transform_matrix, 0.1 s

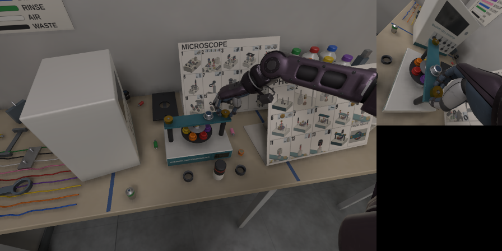R 510 -221 163, 0 0 -100, 50 86 0, 22, tips 12 21 104, 20 55 105, 5 57 105, -9 34 55, -18 33 50. Base. Head -12 48. Camera 128 -18 564, 66 -14 -74, -21 -98 0
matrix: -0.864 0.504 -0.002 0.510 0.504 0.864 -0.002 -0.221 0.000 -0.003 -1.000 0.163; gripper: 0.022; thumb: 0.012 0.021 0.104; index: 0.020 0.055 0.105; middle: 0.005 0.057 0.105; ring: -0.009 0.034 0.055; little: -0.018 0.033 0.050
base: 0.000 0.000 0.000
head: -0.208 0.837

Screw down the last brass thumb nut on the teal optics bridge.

matrix: -0.722 0.692 -0.003 0.511 0.692 0.722 -0.001 -0.222 0.001 -0.003 -1.000 0.163; gripper: 0.006; thumb: 0.014 0.040 0.098; index: 0.018 0.045 0.102; middle: 0.005 0.046 0.101; ring: -0.009 0.034 0.052; little: -0.017 0.032 0.048
